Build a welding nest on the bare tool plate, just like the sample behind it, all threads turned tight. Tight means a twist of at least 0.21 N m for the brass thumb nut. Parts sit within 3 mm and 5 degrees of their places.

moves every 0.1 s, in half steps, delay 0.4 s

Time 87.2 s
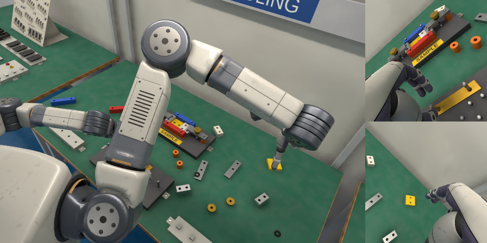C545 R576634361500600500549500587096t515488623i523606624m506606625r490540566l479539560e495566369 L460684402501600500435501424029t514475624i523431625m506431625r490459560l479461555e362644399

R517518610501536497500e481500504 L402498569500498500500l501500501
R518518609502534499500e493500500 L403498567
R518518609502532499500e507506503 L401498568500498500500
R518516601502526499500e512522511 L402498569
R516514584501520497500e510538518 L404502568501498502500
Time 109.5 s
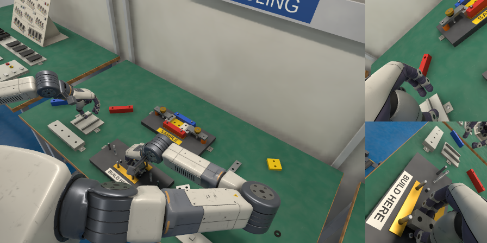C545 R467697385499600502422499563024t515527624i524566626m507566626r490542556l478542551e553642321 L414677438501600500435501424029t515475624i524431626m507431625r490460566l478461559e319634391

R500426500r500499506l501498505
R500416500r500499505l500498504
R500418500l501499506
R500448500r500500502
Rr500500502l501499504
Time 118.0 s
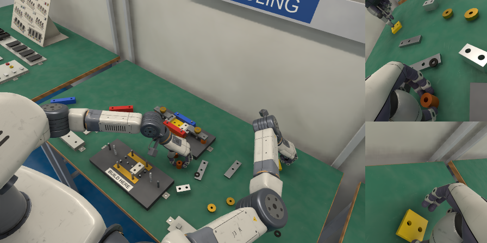C545 R605697399500600500600500496058t515510624i524584626m507584626r490540566l478539559e557646320 L507703395500600500400500506020t515471625i524436626m506437626r490460566l478461559e401648397

L468464454t501492498m500504499r500500497
L461454442m500504499r500500497l501499497
L454448432t501491498i499505499
L453444431t501490497i499506498m500505498r500500497
L453446431t501488497i499507498m500506498r500500497l500500498
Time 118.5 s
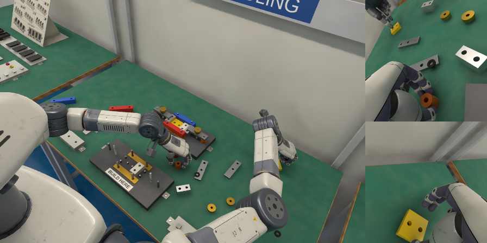C545 R605697399500600500600500496058t515510624i524584626m507584626r490540566l478539559e557646320 L505700392500600500400500506018t515470624i524438626m506437625r490460563l479461557e398646398

L456452436l500500498
L463470446r500499497
L472488459l500499499
L484500477
hold
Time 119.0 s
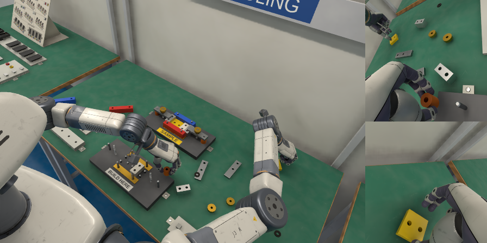C545 R605697399500600500600500496058t515510624i524584626m507584626r490540566l478539559e557646320 L494688377501600500400501506017t515470624i524438626m506438625r490460559l479460554e390643400

Lr499499499l500499499
L500500500
hold
R498504501 L500502500499500498500
R493510505 L499504503495500496500
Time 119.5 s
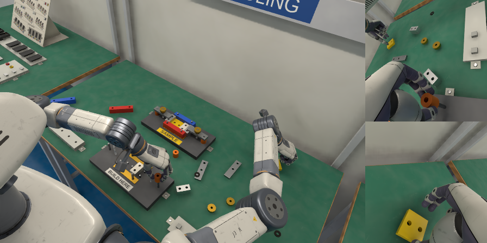C545 R605697399500600500600500496058t515510624i524584626m507584626r490540566l478539559e557646320 L488685368500600500400500506017t515470624i524438626m506438625r490458556l478459551e387643400

R492516506 L499510503495500496500
R493518505 L499514503e492504498
R497518502 L500518500e497502499
R500518500 L500516500
R500518500 L501518497
R500516500 L499524498
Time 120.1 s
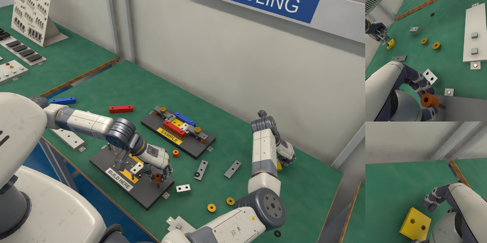C545 R604700400500600500600500496058t515510624i524584626m507584626r490540566l478539559e555647321 L488687369502600497400502506017t515470624i524438626m506438625r490458556l478458551e385644399

R500514500 L499528498
R500510500 L500526500
R500506500 L500526500
R500504500 L500526500
L500522500
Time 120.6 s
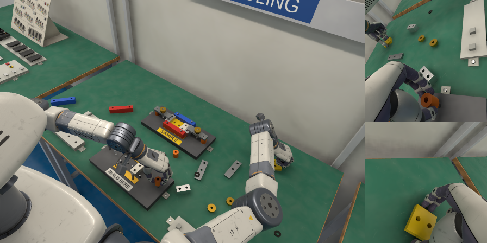C545 R604703400500600500600500496058t515510624i524584626m507584626r490540566l478539559e554648321 L488691368502600497400502506017t515470624i524438626m506438625r490458556l478458551e385645399

L500512500
hold
hold
R500502500t500506500i500495500m500495500 Lt500494499i500503499m500503499
R500500500499500503500 L501500502t500501500i500501500m500501500
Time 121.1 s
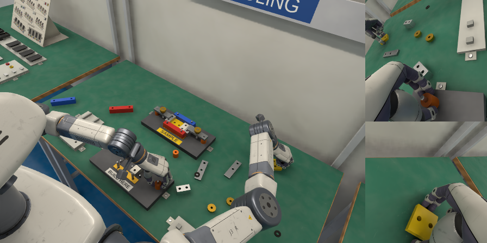C545 R604704400500600500600500496058t515510624i524584626m507584625r490540566l478539559e554648321 L488697369502600498400502507017t515470624i524438626m506438625r490458556l478458551e384649398

Rt500506500 L501498502t500502500i500498500m500498500
Rt500504500i500495500m500495500 L500494500t500504500i500496500m500496500
Rt500504500i500495500m500495500 L500474500t500506500i500491500m500492500r500501502l500501501
Rt500499500i500499500m500499500 L498450501i500493500r501503503l501503503
Rt501507499i500498499m500498499r500500499l501500499 L491426511t500502500i499496500m500496500r500501506l500502505
R499498498t501514498i499495499m500495499r500500497l501500497 L479418522500498500500r500500504l500501503
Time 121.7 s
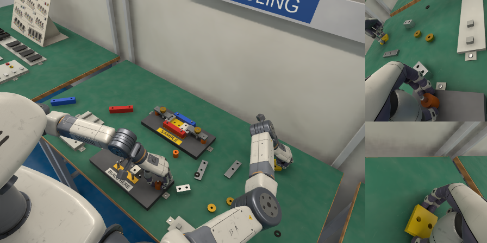C545 R604704400499600500600501496049t515516625i524579626m507580625r490540566l478539559e554648321 L488697369502600497400502506020t515472625i524437626m506437626r490458556l478458551e385649398

R494478499500498500500t501519497i499493499m499493498 L453434544500496500500i500501500r500501503l500500502
R484458499t501517497i499492499r500500497e517484486 L430464565500494500500r500500502l500499503e415462500
R457444498500494500500t501517497i499490499m500490498r500500497l501500498 L415484578500492500500m500501500r500500502
R427446496500490500500l501500498 L411490583501490502500r500500502
R402460494500486500500r500500497l500500498 L413494579501490502500r500500502l501500501
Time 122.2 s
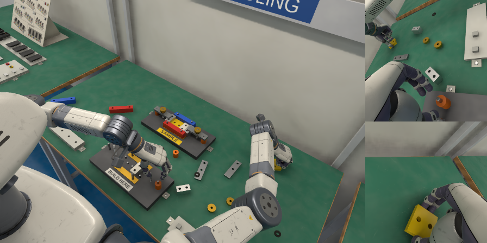C545 R604703400499600500600501496045t515517624i524578625m506578625r490540563l479539557e555648321 L484681373502600498400502505032t515477625i523430626m506430626r490460562l478461555e380640400

R391474492500484500500l500500498 L414494580501490502500r500500502
R386484493498482501500t501518497m499491498r500501497l500500498 L414492580501490502500
R385486494498480501500e502512489 L413492579501490502500l500501501
R383486495498478501500r500501498l500501498e499508496 L413492581501490502500
R383488492498478501500 L413494581501490502500
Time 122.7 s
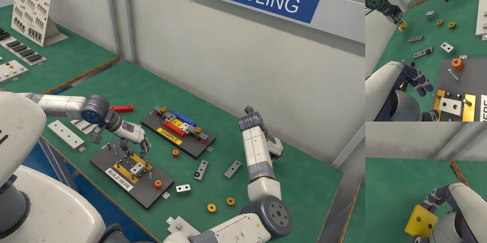C545 R586692399500600500600500505045t515517624i524577625m507577625r490540559l479539554e559648314 L463678392502600499400502497031t515477625i524430626m506430626r490460565l479460559e356635396

R383488492499478503500 L414492580501490502500
R385490494501476502500r500501499l500501499 L415494578501490502500e453480469
R383488495500474500500 L414494580501490502500e459480472
R382488494498474501500 L414492580501492502500
R383486492498476501500r499502499l500501500 L413494579501492502500
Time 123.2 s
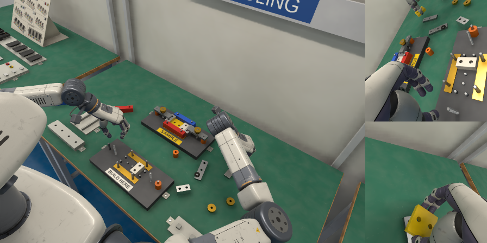C545 R558689397500600500597500523045t515517624i523577625m506577625r490541557l478540552e558652313 L442676412501600499401501489031t515477625i524430626m506431626r490460566l478461559e339630388

R386488493498476501500e474508530 L418496575501494502500
R386488493500474500500e472506534 L434506562501494502500
R385488494500474500500e467506537 L451516545
R385488494499474503500e461508541 L474516525
R387486495499476503500e456506545 L490508510
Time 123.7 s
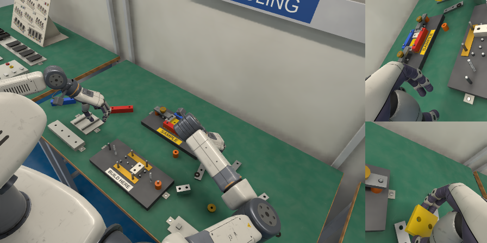C545 R529686396500600500590500543045t515517624i523577625m506577625r490543556l478542551e553655318 L421675432500600500402500482031t515477625i524430626m506431626r490460566l478461559e331627382

R386486493500476500500e455500548
R386486493500478500500e456484552
R383486492500478500500e456466559
R385488494500480500500e453462559
R383492492498480501500e444462560
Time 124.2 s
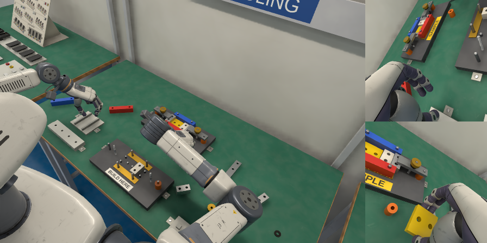C545 R501683394500600500579500561045t515517624i523577625m506577625r489543556l478542551e543656328 L414677438500600501402500480031t515477625i524430626m506431626r490460566l478461559e330628381

R386498493499484503500e442456557
R395518495499484503500e446450552
R409540494500486500500e453448544
R442556496e465458531
R473556499500496500500t500518497e481480515
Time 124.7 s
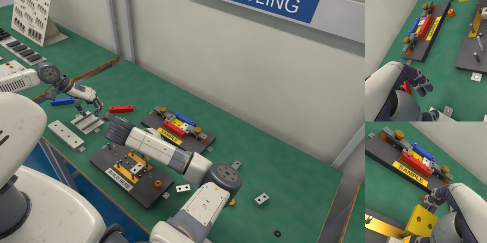C545 R472681393500600500568500573045t515517624i523577625m506577625r489543556l478542551e531647343 L414677438500600501402500480031t515477625i524430626m506431626r490460566l478461559e330627381

R494538499e497496502
hold
R500500500
hold
hold
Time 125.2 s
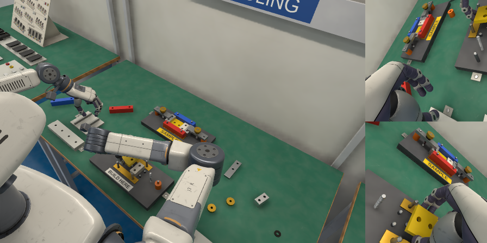C545 R459692392500600500563500578045t514517624i523577625m506577625r489543556l478542551e523640349 L414677438500600501402500480031t515477625i524430626m506431626r490460566l478461559e330627381

R500500500
hold
hold
R499500498
hold
hold
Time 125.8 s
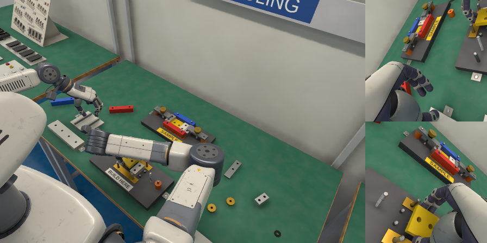C545 R459692392500600500563500578045t514517624i523577625m506577625r489543556l478542551e523640349 L414677438500600501402500480031t515477625i524430626m506431626r490460566l478461559e330627381

hold
Lt500501500i500498500m500500499
Lt499508502i498489502m499508495
Lt499521501i496477501m499522477
Lt500530499i496470498m499523462
Lt500527497i494476496m500514462
Li495486497m501503476
Lt500507498m501502490
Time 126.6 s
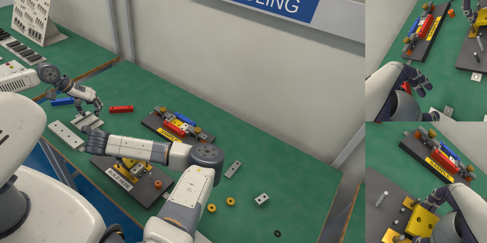C545 R459692392500600500563500578045t514517624i523577625m506577625r489543556l478542551e523640349 L414677438500600501402500480040t515485626i522418628m506441617r490460566l478461559e330627381

Lm501501493
Li499500500
R498502501 Lm500500497
R496506505498502501500
R493510505498504501500
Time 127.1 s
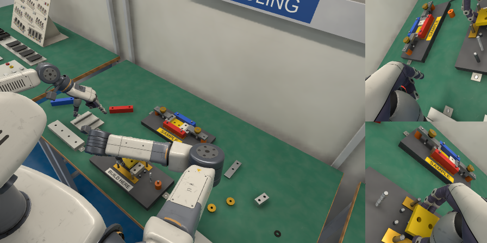C545 R459692392500600500563500578045t514517624i523577625m506577625r489543556l478542551e523640349 L414677438500600501402500480071t515512623i516395624m506456578r490460566l478461559e330627381

R495514503
R500516500t502518497m500491498
R503518498
R505518497
R503514498
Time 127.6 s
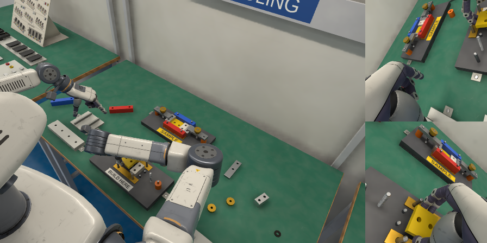C545 R458693393499600499564501577045t514517624i523577625m506577625r489543556l478542551e522640350 L414677438500600501402500480072t515512623i515395624m506456574r490460566l478461559e330627381

R502510499
R500510500
R500508500
R500506500
hold
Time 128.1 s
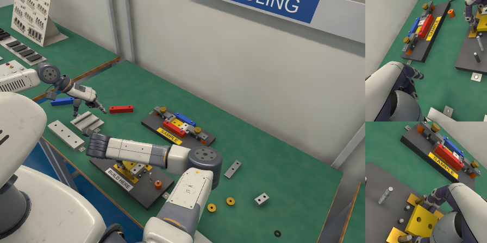C545 R459697392499600499564501577045t514517624i523577625m506577625r489543556l478542551e522643349 L414677438500600501402500480072t515512623i515394624m506456574r490460566l478461559e330627381

hold
Rt501509499i500496500m500496500 L501500502t500484502i500511502
R500504500t500501500i500500501m500500501 L501498502
R500502500t500498500i500502500m500502500 Lt500486501i500513501
R501498502t500496500i500505500m500505500 L503500501t500491500i500511500
R506482501498496501500t500494500i500507500m500507500r500499502l500499501 L518502488t500500499i500506500
R516464501500494500500i500506500r501496504l501498505 L539502471t500495500i500503500m500500499r500499500
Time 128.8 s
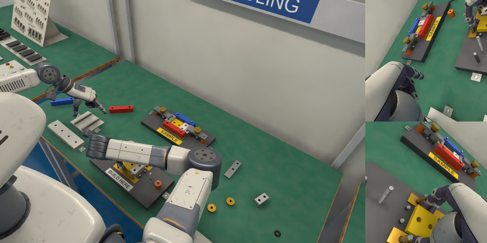C545 R459698392500600500564500577046t514516625i523577626m506577625r489543556l478542551e522643349 L414677438500600501402500480060t515504625i515401625m506456574r490460566l478461559e330627381

R543456500500484500500t501498500i500502500m500501500r500499505l501499503e554460487 L563504454t500497500i500503500m500501500
R572460499500476500500r500499503l501498505 L580502443t500496500m500500499
R598476501500466500500i500499500r500501504l501499504 L591502435t501490500i501510500m500500498r500500498l501499498
R608492502500460500500t500501500r500500504 L596502432t500499500i500501500m500500501r500500501l501500500e540506531
R612504501500452500500 L597504429t500492499i500508499m500500499r500500499l500500499e544506533
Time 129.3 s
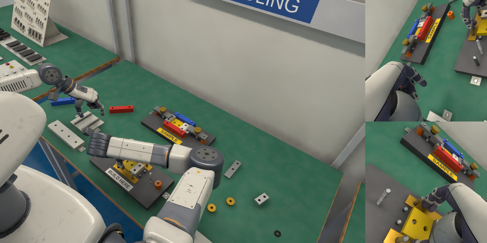C545 R460694392499600499562501578058t514510625i523583626m506584626r490542558l478541553e524641348 L418677436500600501402500480044t515494624i515413626m506456574r490460566l478461559e331628381

R609508500500450500500r500500502l500500502 L594502431t499504500i499496500m500500502r500500501l500500501e550508534
R612508501500446500500r500500502 L595504430t500504500m500500501l500500501e561516536
R611508499501444502500 L595504433i500495500e569514537
R612508501501442502500r500499501 L596504432
R609508500500442500500 L595502433
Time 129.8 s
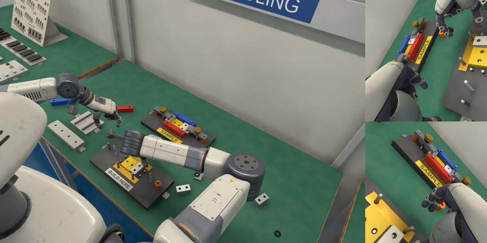C545 R485690392500600499533501594057t515511625i523583626m506583626r490541564l479539558e554631329 L442678418500600501402500480031t515485624i515422625m506457573r490460565l479461559e341630389

R605508501500442500500e537464426 L590502434
R600508502501446502500e527456443 L585502437
R594506503501450502500 L580502440
R592504503503454501500 L578504444
R592506503502454499500 L580504443
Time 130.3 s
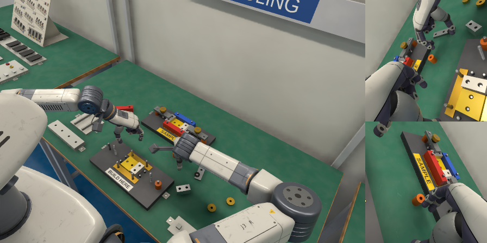C545 R509692392500600499491501600057t515511625i523583626m506583626r490540566l479539560e568626309 L463679403500600501402500480038t515490625i515417625m506457574r490460566l479461560e356633396

R600508502500454500500 L585502440
R605508501500454500500 L591504435
R607510500501456502500 L596506432e613510495
R597514499501462502500 L593516434e610510488
R579520502500472500500 L585534440
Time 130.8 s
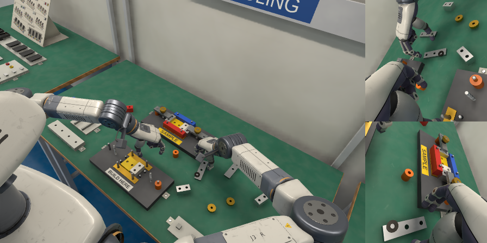C545 R533693393500600500451500587057t515511625i523583626m506583626r490540566l479539560e572621299 L483679388500600500402500480038t515490625i515417625m506457574r490460566l479461560e378637401

R554522502502482499500 L567554449
R527516501 L541566467
L519562485
L505538497
R500498500
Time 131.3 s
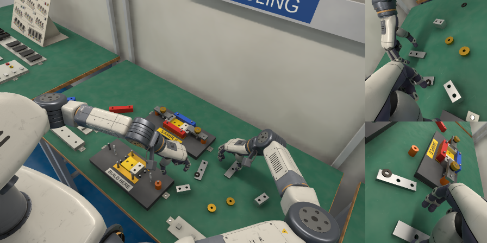C545 R557696393499600500426499567057t515511625i523583626m506583626r490540566l479539560e571629301 L505683372499600501402500481038t515490625i515417625m506457574r490460566l479461560e404640399

hold
hold
Rt500502500i500498500m500497500 L500512500500498500500
Rt500507500i500492500m500492500 L499526498497496499500
Rt500505499i500498499m500497499l500500499 L501532497497496499500
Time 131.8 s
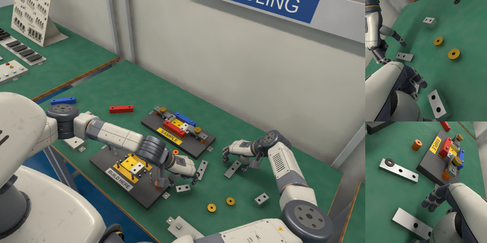C545 R561698393500600500423499564057t515511625i523583626m506583626r490540566l479539560e570630302 L511694367500600501402500480038t515490625i515417625m506457574r490460566l479461560e410647395

Rt500503500i500496500m500496500 L500526500500498500500
Rt500504500i500495500m500495500 L500522500
Ri500495500m500495500l501500500 L500520500
Rt500504500i500495500m500496500 L500514500
hold
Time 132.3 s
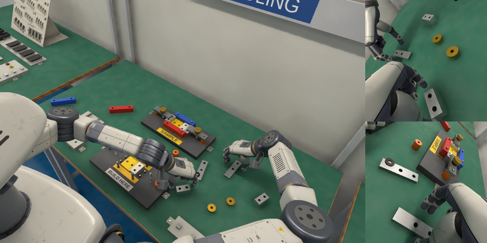C545 R561698393500600500423499564047t515516625i523578626m506577625r490540566l478539560e570630302 L511698367500600499402500478038t515490625i515417625m506457574r490460566l479461560e409650394

Rt500509498i500495499m500495499r500500498l500500499
Rt500503500i500498500m500498500r500501500l500499500
Rt500500501i500501500m500501500r500500501l500500501
Rt500497501r500500501l500500501 Lt500494500i500505500
L500502500
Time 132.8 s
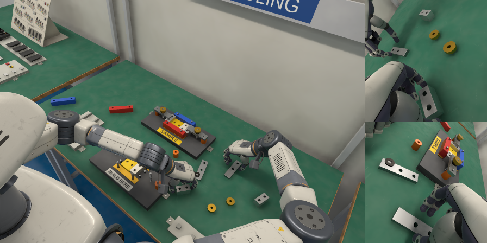C545 R561698393500600500423499564036t515520624i523572626m506572625r490540566l479539559e570630302 L511702367500600500402500478038t515490625i515417625m506457574r490460566l479461560e409652393

Li500505500
Lt500496500i500505500
Li499500500
Lt500501500i500501500
Lt501493499i501508499m500500499r500500499l500500499
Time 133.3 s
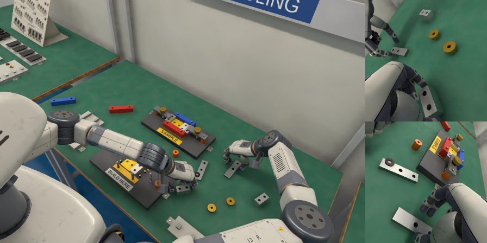C545 R561698393500600500423499564035t515522625i523572625m506572625r490540566l479539560e570630302 L511702367500600500402500478033t515486625i515420625m506457574r490460566l479461560e409652393

Lt501486498i502516498m500500497r500500497l500500497
Lt501480496i502520496l501500497
L500496500m500500497r500500497
L497482499500498500500t501478496i502521496m500500497r500500497l501499498e500486507
L494462502500494500500m500500497l501500498e498476511
L478442507500486500500m500500497r500500497l500500498
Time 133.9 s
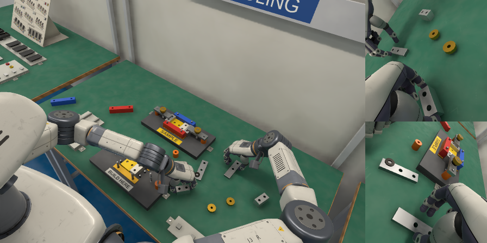C545 R561698393500600500423499564035t515522625i523572625m506572625r490540566l479539560e570630302 L511702367500600500402500478029t515484625i515423625m506457573r490460565l479461559e409652393

L456426518500476500500m500500497r500500497l500500498
L436426524500468500500
L425432529500462500500m500500497r500499498l500499498
L423446529500460500500
L423452529500460500500e451478514
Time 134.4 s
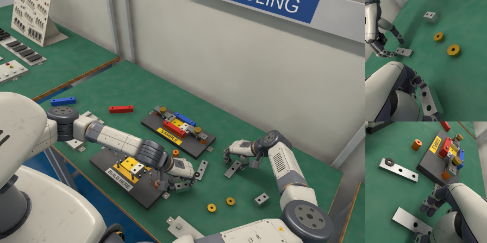C545 R561698393500600500423499564035t515522625i523572625m506572625r490540566l479539560e570630302 L509696368500600500403500474028t515483625i515424626m506457568r490460560l479461555e409649395

L420458528501460502500m500499498r499499498l500499499e449480513
L414464530501458502500e445482511
L417494530499460503500e443500502
L427538528498464501500t502479495m500499499r500498499l500499499e442520493
L448570519498474501500e451538485
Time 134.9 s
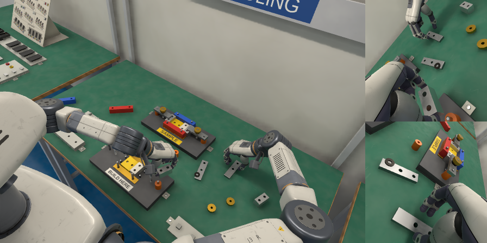C545 R561698393500600500423499564035t515522625i523572625m506572625r490540566l479539560e570630302 L490679375501600500417501444028t515483625i515424626m506457564r491459558l479459552e394643400

L472578509501486502500e470538484
L492558503
L500530500
L500508500500500500500
L500498500
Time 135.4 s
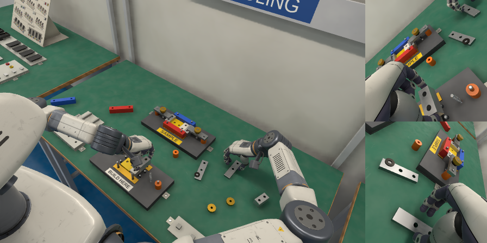C545 R561698393500600500423499564035t515522625i523572625m506572625r490540566l479539560e570630302 L473685381501600499437500423028t515483624i515424626m506455562r490457556l478458551e382648398

hold
hold
hold
hold
hold
hold
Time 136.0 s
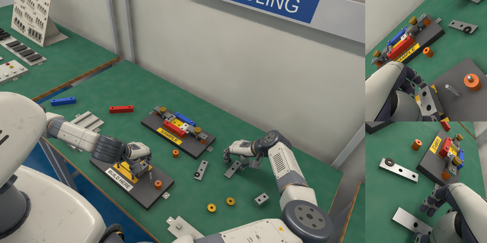C545 R561698393500600500423499564035t515522625i523572625m506572625r490540566l479539560e570630302 L473690381500600500438500422028t515483624i515424626m506455562r490457556l478458551e381649397

R500512500 L502498496
R502524499499500498500 L503500493501502497500
R502526499 L504506495
R500520500 L500514500502500499500
R497514499 L497512502
R500512500 L497508502
R500510500 L497506502
R500508500 L498510501
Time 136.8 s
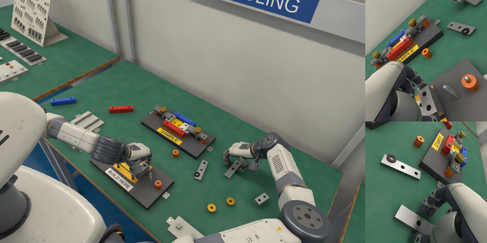C545 R561702393500600500423500564035t515522625i523572625m506572625r490540566l479539560e569632303 L473691380501600500437501422028t515483624i515424626m506455562r490457556l478458551e381650397

L500512500
R500504500 L500514500
L500514500
L500514500
hold
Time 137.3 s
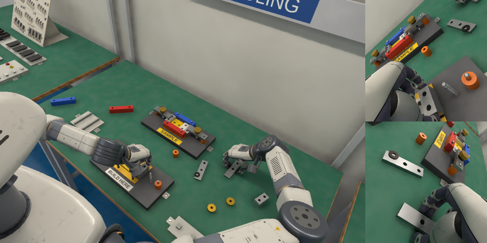C545 R561704393500600500423500564035t515522625i523572625m506572625r490540566l479539560e569633303 L473694381501600501437501422028t515483624i515424626m506455562r490457556l478458551e380651396

L500504500
Ri501500500
hold
hold
Rt500506500i500495500m500495500 Lt501490499i501511499
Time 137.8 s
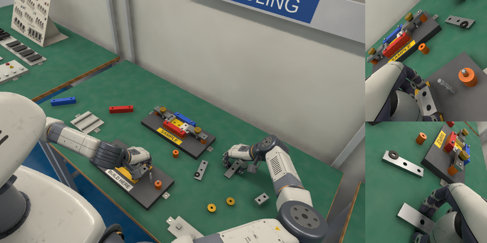C545 R561704393500600500423500564035t515522625i523572625m506572625r490540566l479539560e569633303 L473696381501600501437501422028t515482624i515423626m506455562r490457556l478458551e380653396

R499502498 L501498502t500501500i500501500
Ri499495500m500495500e502494499 L501496502t500502500i500498500
R500502500499500503500t500506500i500495500m500495500 L501494502t500504500i500496500
Rt500506500i500495500m500495500 L504478502500506500500t500506500i500494500m500501503r500501502l500501501
Rt500506500i500500499m500501500 L510462508500514500500t500505500m500501506r500504504l501503503e499468513
Rt500507498i499497499m500498499 L526454524500530500500t500503500i500498500r500501505l501502506
Rt501517495i498492498m500492497r500500498l500500498 L541458539498546501500m500500506r500501503l501502505
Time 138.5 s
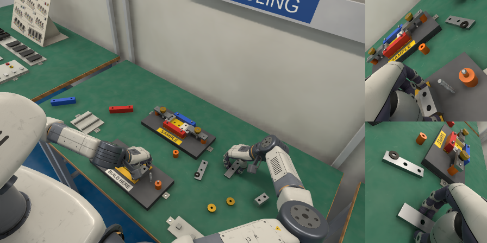C545 R561704393500600500423500564027t515525625i524567625m506567625r490540566l479539560e569633303 L473696381501600501437501422032t515485624i515421626m506455562r490457556l478458551e380653396

R498502501t503526490i498486496m499486494r500500497l501500497 L551470550498558501500m500500506r500499505l500500502
R498494501t503528489i498485495m499486494r500500497 L551482550498562501500t500499500m500501505l500500502
R494476499500504500500t503529489m499486494r500500497l501501497 L549492547500564500500l500500502
R485454496502510499500r500500497 L549496547499566498500r500500502
R459442489502522499500i498485495r500500497l500500498 L549498544499564498500m500500501l500500502
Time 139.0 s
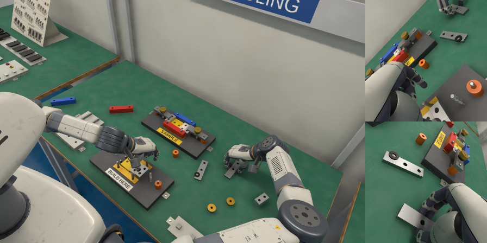C545 R561704392500600500423500564021t515529625i523565625m506565625r490540565l478539559e569632304 L479687386501600500421501439039t515490624i515416626m506456570r490459561l479461556e380645399

R433442483500534500500r500500497l500500498 L548498545499564498500r500501501
R413454479500544500500 L550500545502560499500r500501501
R409468477500548500500r500501497l500501498e512454465 L549502547502556499500
R409478477499550503500e509450477 L545506542500546500500l501500500
R416482480499550503500 L534512532500534500500
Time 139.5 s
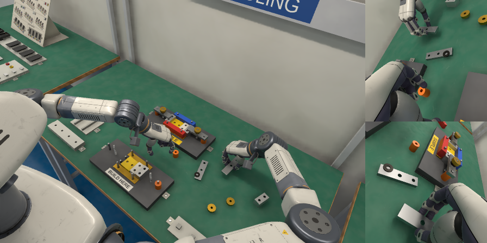C545 R554695391500600500433500574020t515529624i523564625m505564625r490540560l479540554e572626297 L492686398500600499400500494037t515489624i515416626m506457574r490459565l478461559e386637402

R419484480499550503500r499501499l500501498 L526518524500524500500
R420482482500552500500e498504508 L517510518502516499500e524506493
R419484480500554500500 L507506507e513498498
R414484481500558500500r500501499
R404482481500564500500
